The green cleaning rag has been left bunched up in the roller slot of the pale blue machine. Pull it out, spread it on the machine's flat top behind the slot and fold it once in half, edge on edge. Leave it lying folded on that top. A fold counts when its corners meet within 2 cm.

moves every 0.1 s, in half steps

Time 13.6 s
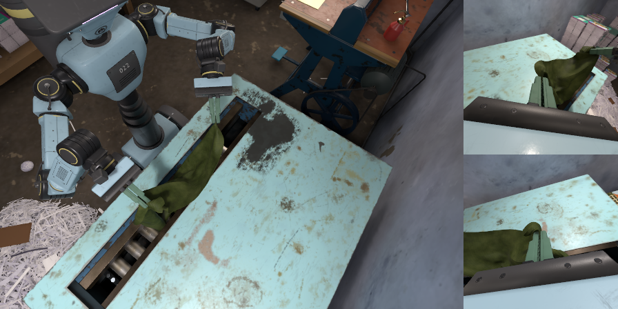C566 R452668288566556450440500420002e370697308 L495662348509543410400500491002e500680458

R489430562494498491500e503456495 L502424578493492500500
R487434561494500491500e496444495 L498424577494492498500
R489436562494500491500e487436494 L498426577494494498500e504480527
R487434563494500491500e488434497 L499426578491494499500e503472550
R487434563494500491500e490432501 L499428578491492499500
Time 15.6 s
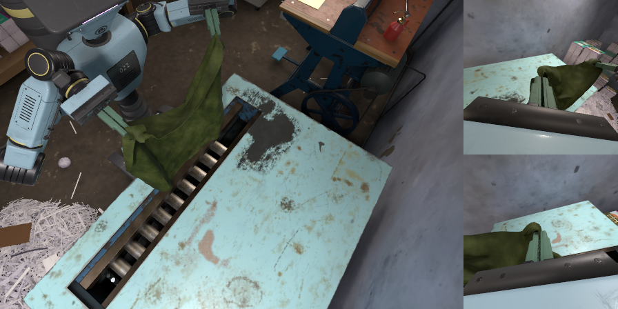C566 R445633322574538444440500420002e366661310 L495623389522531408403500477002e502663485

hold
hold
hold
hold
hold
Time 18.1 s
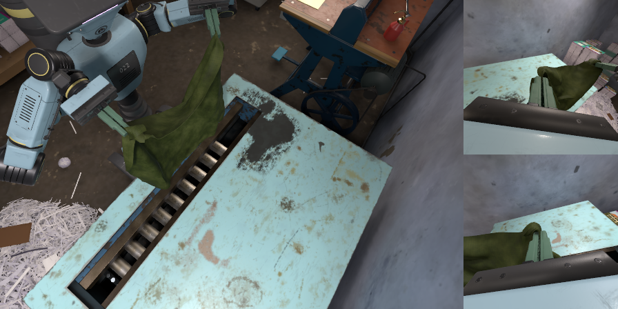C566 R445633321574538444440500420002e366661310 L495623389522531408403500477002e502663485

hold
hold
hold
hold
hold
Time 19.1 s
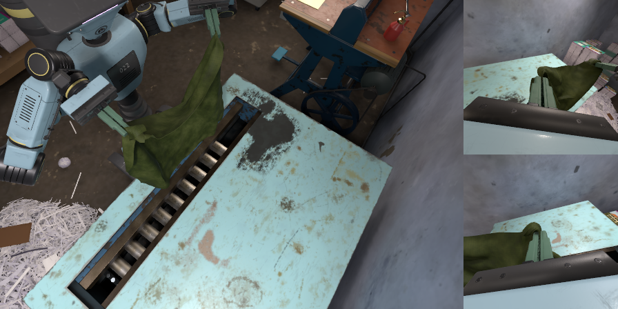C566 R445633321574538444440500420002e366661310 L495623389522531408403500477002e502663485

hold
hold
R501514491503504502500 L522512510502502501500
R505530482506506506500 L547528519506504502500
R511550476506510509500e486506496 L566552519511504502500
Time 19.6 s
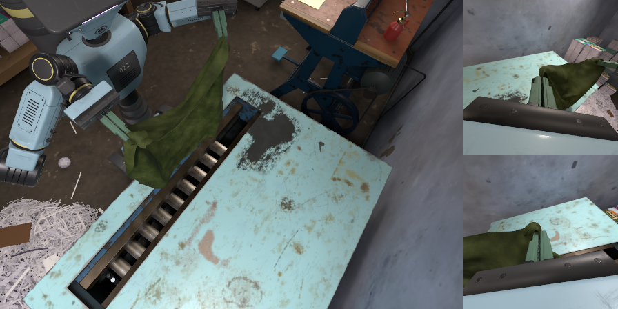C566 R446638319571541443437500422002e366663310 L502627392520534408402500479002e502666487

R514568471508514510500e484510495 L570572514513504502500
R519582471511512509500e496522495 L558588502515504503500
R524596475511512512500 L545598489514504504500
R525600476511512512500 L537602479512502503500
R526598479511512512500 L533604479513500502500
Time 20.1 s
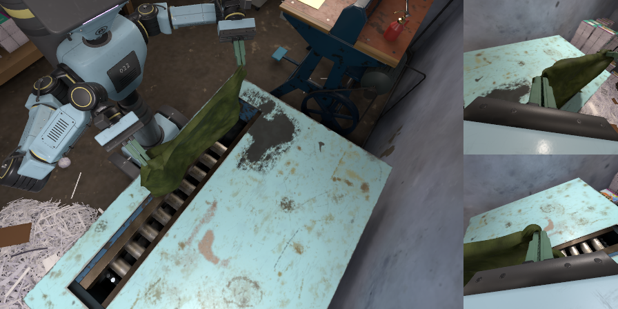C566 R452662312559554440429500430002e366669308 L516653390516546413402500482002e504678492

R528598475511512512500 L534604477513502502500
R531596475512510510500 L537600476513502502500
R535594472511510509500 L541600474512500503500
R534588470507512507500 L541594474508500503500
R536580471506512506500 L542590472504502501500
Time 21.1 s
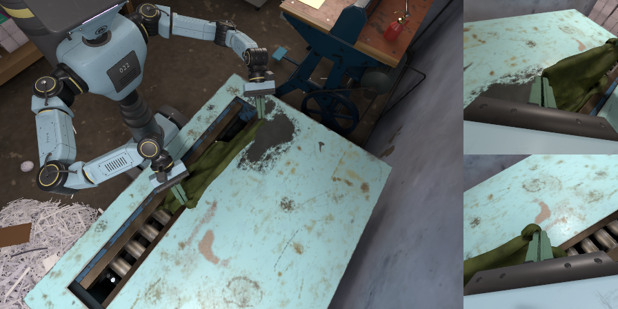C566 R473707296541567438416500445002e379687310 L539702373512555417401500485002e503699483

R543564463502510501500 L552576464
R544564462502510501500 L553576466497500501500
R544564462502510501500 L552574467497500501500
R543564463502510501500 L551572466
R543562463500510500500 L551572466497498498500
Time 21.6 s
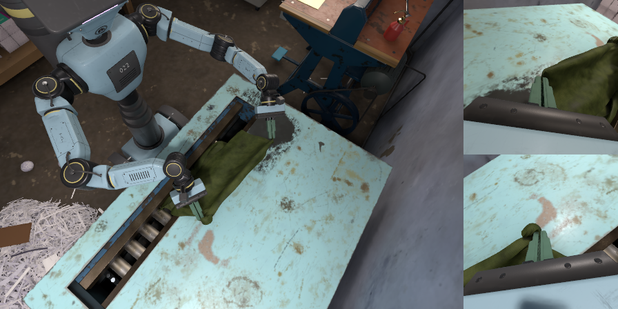C566 R485726286534569437412501453002e390694315 L552723363511554416401499486002e501705469

R540560464499508502500 L551568469
R533548471501508503500 L542556475
R524532478 L529538481498500499500
R510516488500504500500 L517518492
hold
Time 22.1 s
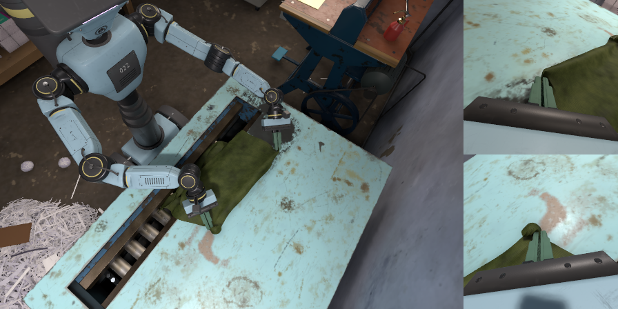C566 R492736281530570436410500457002e400698322 L560735358511552415401500487002e496704451

L503498502
hold
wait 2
R498496496 L503496502
R498496496498500499528 L503496502500498500528
hold
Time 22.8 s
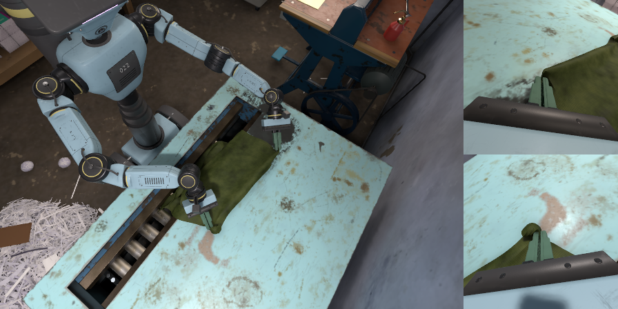C566 R492736281531570435410500457007e400698321 L560735358512552416401500486005e496704451

hold
hold
L501498498
R488492490502496501500 L509492501502492501500
R473486480502490501500 L517482506506482502500
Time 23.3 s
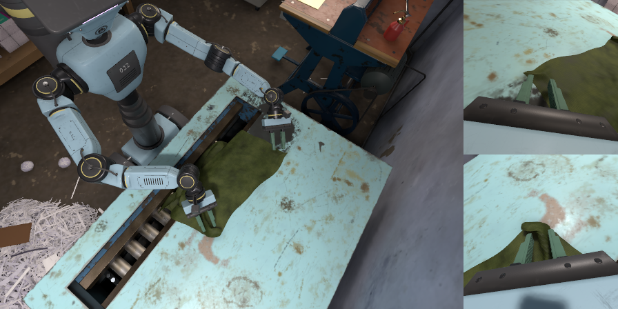C566 R491735280531570436410500456030e398698320 L561734358514553416401500483030e496704452

R466476483502486501500 L507472512512478503500
R466468497502484501500 L487464513516478505500
R467464514503484502500 L466462516522476507500
R469470530503484502500 L445468519525476509500
R471480538503480502500 L425480523520474510500
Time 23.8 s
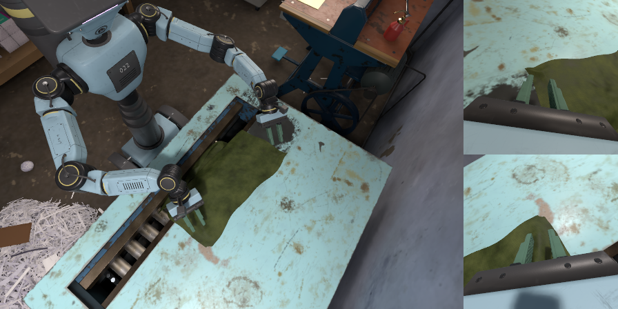C566 R482727281539572442418500443030e385695313 L555726362528567431407500463030e501699463

R470494543505476503504 L414496525512470508504
R471508548506474506500 L407506526508466505500
R470514550506474506500 L405512524506468506505
R474512543505478503500e460498488 L419512522506474506500
R481508533503482502500 L441510517504480505500
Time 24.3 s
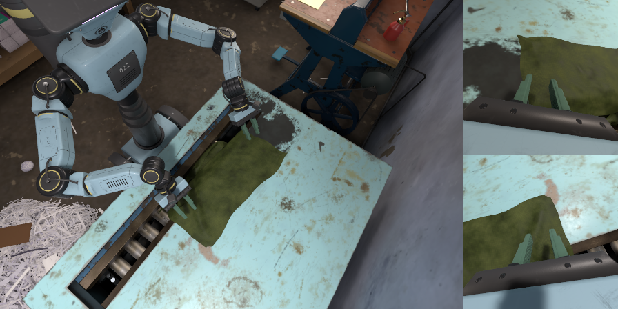C566 R473728294549575456433500426034e372695309 L532727369542574447421500438035e502700472

R491504518 L468506508503488502500
R497502505
L498500499
hold
R500502500 L500502500
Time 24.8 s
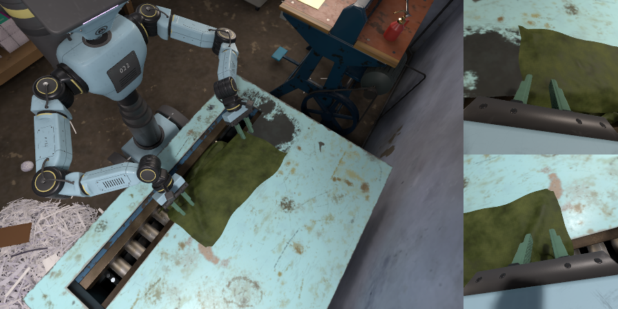C566 R472728296550576458436500423034e370695308 L527727371544575450425500434035e502700472

R497514493 L502516497
R494530487 L503532495500498500500
R492540483 L503540492500496500500
R494540484 L504538493
R494538484 L504538493498498499500
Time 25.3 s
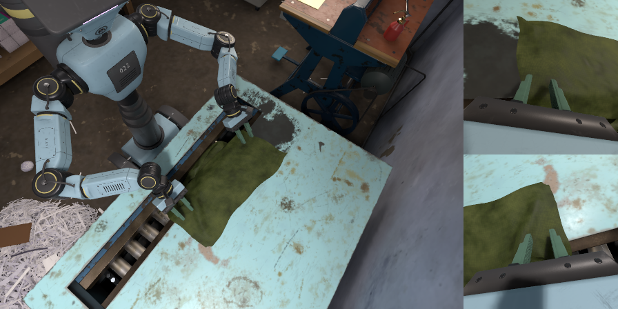C566 R471737292550576458436500423034e368698308 L528736369545575451426500433035e501704470

R493536486 L504536493498498499500
R495522490 L502524497500498500500
R496522495501500503500
R498522496
hold
R501522496 L502518497
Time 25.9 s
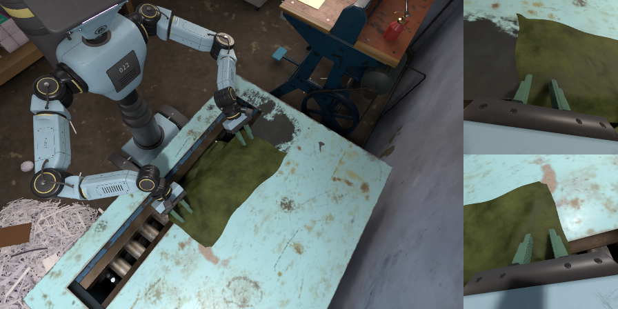C566 R470738291551574457436500423034e367700308 L529738368546573450427500432035e501706470

R516522482500500500500 L519518486500498500500
R535520465498500496500 L538516475498496496500
R548520455496500495500 L554516468495496492500
R555518452494500494500 L559516464494496491500
R557518449493502493500 L562516464494496491500
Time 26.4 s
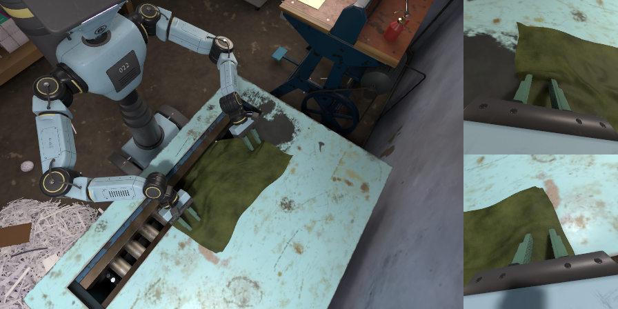C566 R479738283556569454436500423034e374701310 L538738362551568447429500430035e499707464

R559516450493502493500 L563516462494496491500
R559514450493500493500e554502520 L563516462494496491500
R557514449492500490500e552500522 L560514463494494491500
R557512449492500490500 L560514463494494491500
R556512450493500493500 L562514464492496490500
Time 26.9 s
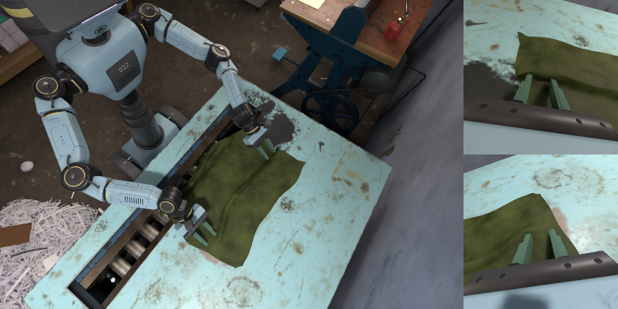C566 R495738270562560449436500423034e388702315 L554737351559558444431500427035e495706452

R557508453493500493500 L561512465493496493500
R553504456493500493500 L554508468494496494500
R530482472497502498500 L531488482499496497500
R506458494502502504506 L507464497505498503505
R490444515506500506500 L485444505506498506500
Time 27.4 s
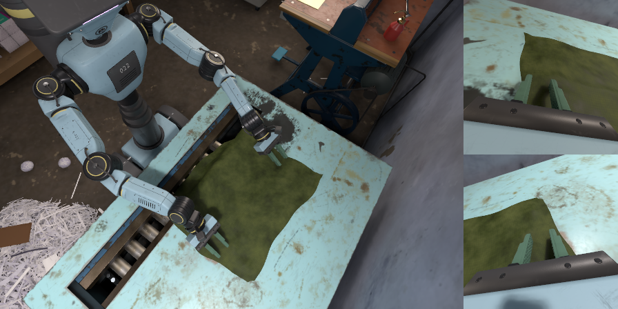C566 R504734261563556447436500423040e402698323 L564734345562554444433500426035e490701439

R482450531509498508524 L468448508506498509529
R471470553510498511500 L446468513510500511500
R459488578511496512533 L421486518511500512540
R448500591510494514500 L408496521511498512540
R450502589510494514521 L406502520510498514540
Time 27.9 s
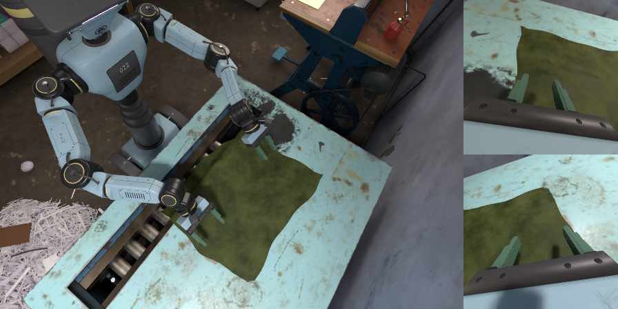C566 R495727278559566454438500421087e388695314 L547726349558564450434500425055e495699448

R460504576510496511500 L423504516510498511540
R470504557507498507500 L444502513507500507530
R485504531 L468502505504500505500
hold
R501502503
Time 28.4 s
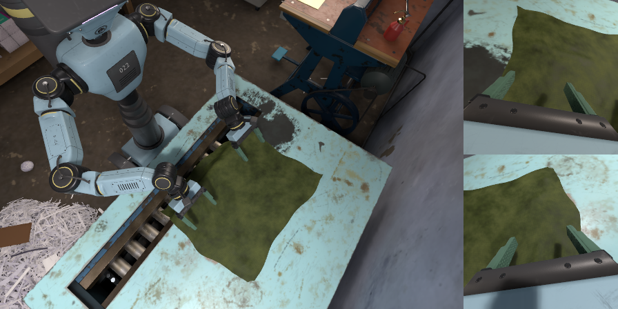C566 R488727290556571458440500420100e382695312 L534726352554570454435500424100e496700451

L500500500
hold
R500502500 L500502500
R499518502502500501500 L499518504502502501500
R498534503 L497536512
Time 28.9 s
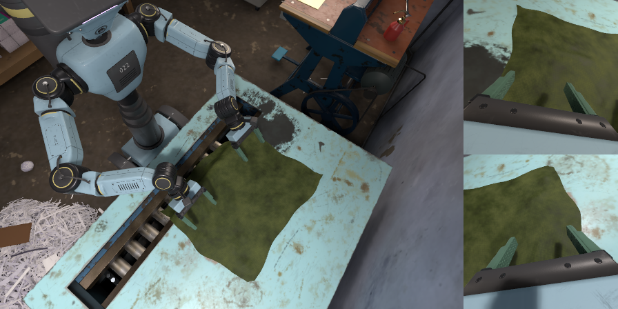C566 R488728290556572458440500420100e382696312 L534728352553571454434500425100e496700452

R495544504 L496544514501504503500
R495544504 L497544512
R501538498 L503536507498502499500
R512528489498500499500 L513530499498502496500
R527516480496498495500e519502508 L526516486494502494500
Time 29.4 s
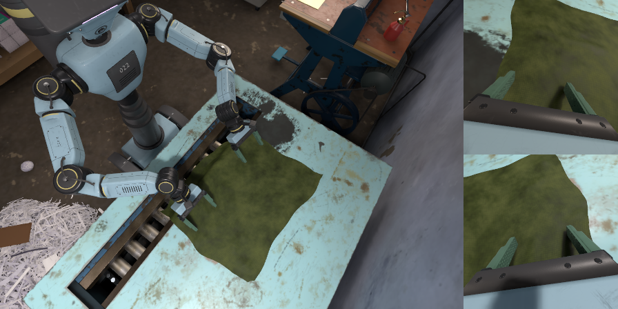C566 R488738290556571458440500420100e382701313 L534738354553570451432500426100e497706455

R538510470493500493500 L538512475494502491500
R546510463493500493500 L545512467494500491500
R546510463493500493500 L548512467493500493500
R546510463493500493500 L548512467492500490500
R548510462493500493500 L548512467492498490500
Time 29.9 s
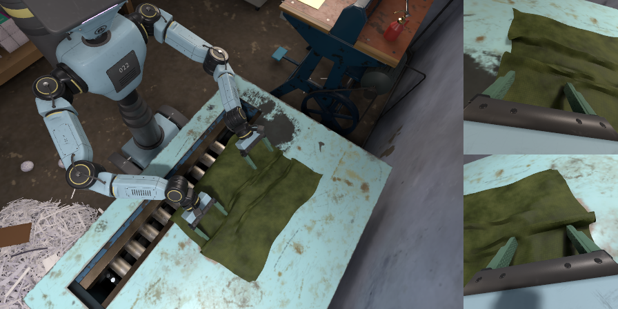C566 R500738282562564454440501420100e391701317 L545737346558561446432500427100e493706448

R548508462493502493500 L549512465493498493500
R546508463493502493500 L548512467493500493500
R546506463493500493500 L545510467494500491500
R542502465493500493500 L542506472493500493500
R523482479497500498500 L524486485498500499500
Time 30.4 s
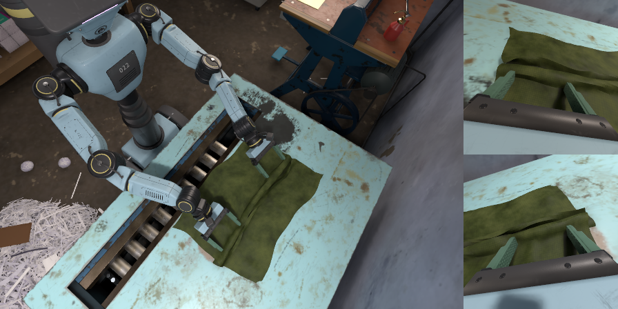C566 R512738272567556451440501420100e406700327 L557737337563551441431500427100e485703434

R502458494502500504500 L506462502505500503500
R487442501505498508500 L493444510506502506500
R477446506505496508495 L489446521506504509495
R456464512505490508500 L479464539509508508500
R431480517505482510495 L469476559511514509495
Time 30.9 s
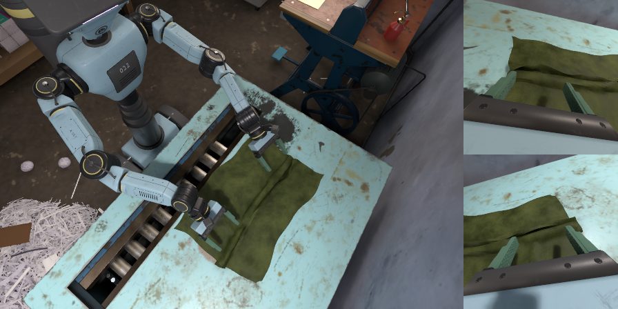C566 R508726273566561455444500417095e400695321 L556726342558558442429500430095e492698441

R411490523506478513500 L459488578511516509495
R405496529507476512495 L453492587511518509495e543504607
R398498529507474512500 L450498592512520510495e534498606
R395498530506474513495 L450496592514520511495
R398498529506474513500 L451498590514520511495
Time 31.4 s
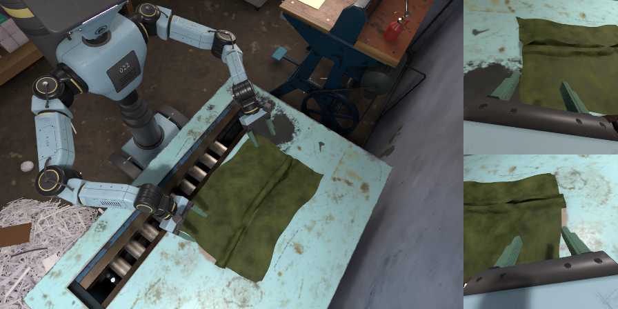C566 R481724280566570473463498407080e371694308 L543723365543569441418501442082e502699470

R406498527507476512495 L454498585512518510495
R421498523508480510500 L461498570509516508495
R441500517505484508495 L472498551507512507495
R468502508 L484502528505506503495
R489500502503496502495 L496502509502502501495
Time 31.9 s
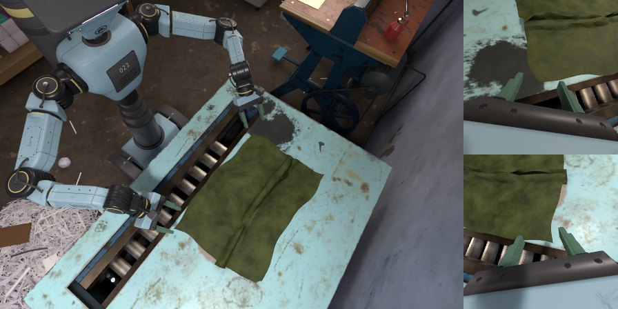C566 R462723285564575486479499402070e354693306 L534723382531575442412501453070e503698486

R500500500502498501500 L500502500501500503495
R501500498500500500495 L501500498502500501495
L500500500500500500495
R500500500500500500495 L500500500500500500495
L500500500500500500495
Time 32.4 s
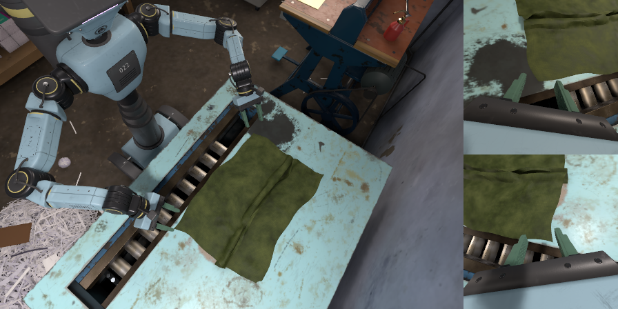C566 R462723285564576487480500402055e354693306 L534723382531576443412500453057e503698486

R500500500500500500495 L500500500500500500495
L500500500500500500495
R500500500500500500495 L500500500500500500495
L500500500500500500495
R500500500500500500495 L500500500500500500495
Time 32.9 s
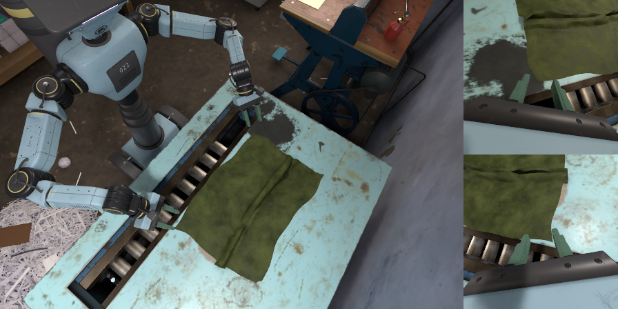C566 R462723285564576487480500402045e354693306 L534723382531576443412500453045e503698486

L500500500500500500495
R500500500500500500495 L500500500500500500495
L500500500500500500495
R500502500500498500497 L501502498500502500495
R508510498500486500500 L505510489498508499500
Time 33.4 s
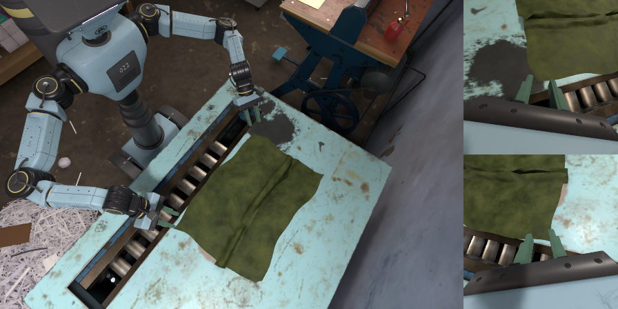C566 R462723285564576487480500402032e354693306 L534723382530576442412500453032e503698485

R515518495500472500500 L506520480498516499500
R518522495499466497500 L506524476498520499500
R517522496499466497500 L507522478498518499500
R513522499501468498500 L505520482498518499500
R511522498500470500500 L504522483497518501500
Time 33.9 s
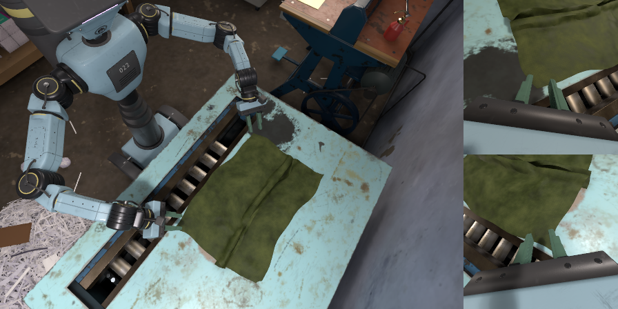C566 R466729284566575507510500400032e360696307 L536729376521575437405500469032e503700482

R509528497498480499500 L504528486497512501500
R508532495498492499500 L504532491
R504536498e506508502 L502536494
R503536499e502506501 L501536496
R504526505500500500500 L497526493
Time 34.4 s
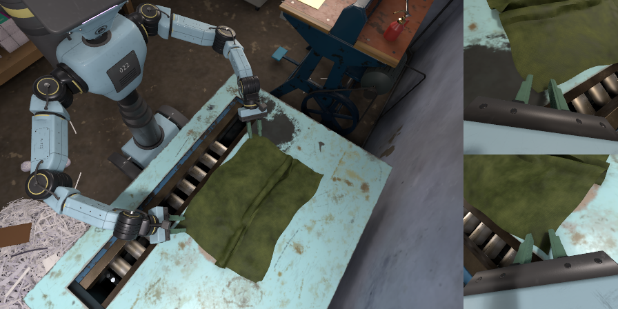C566 R468738284565575512519500402032e363699308 L537737374517574435403500474032e502705480

R508516510 L494516491
R505514508499498502497 L494512494
R502514504501498503495 L497512498502500501495
R500514500501500503495
R501514498499500502495 L500512500502500501495
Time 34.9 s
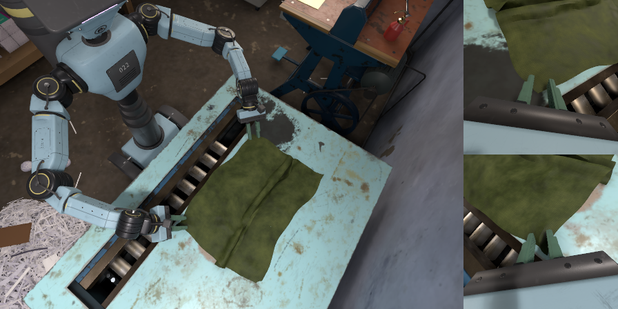C566 R469738285566574513520500402024e364700308 L536738372518573434403500474027e502705479

R501514498499500502495
R501514498501502503495 L500512500504500501495
R501514498499502504495
R500514500498500503495 L501512498502500501495
R500514500499500502496
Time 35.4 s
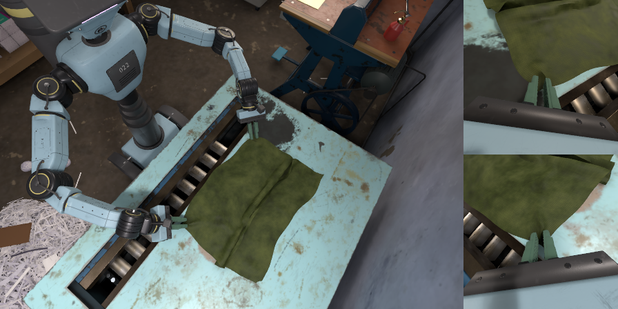C566 R469738285566574513519500402012e364700308 L536738372518573434403500474013e502705479

R498514499501500503497 L502512501503500502496
R499514497501500503497
L502512501502500501497
R501514498499500504497
hold
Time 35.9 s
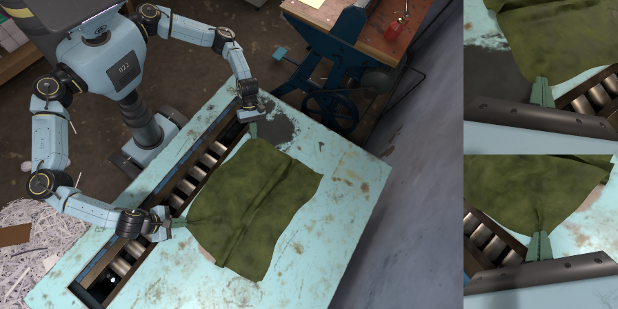C566 R469738285566574513519500402002e364700308 L536738372517573434403500474000e502705479

hold
hold
hold
R500514500499500502505
hold
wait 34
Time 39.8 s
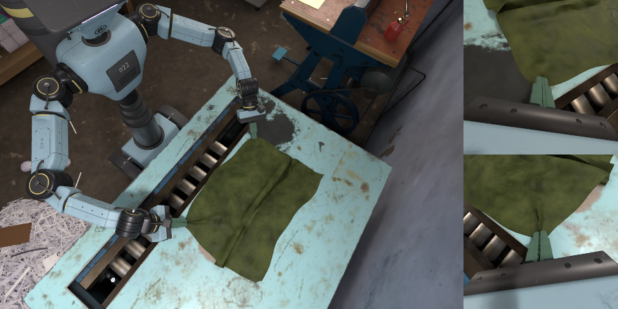C566 R469738285566574512519499402002e364700308 L536738372517573434403500475000e502705479

L502496501504498501509
L502480501504498501540
L502466501500500500540
L499466504500500500536
L501478503
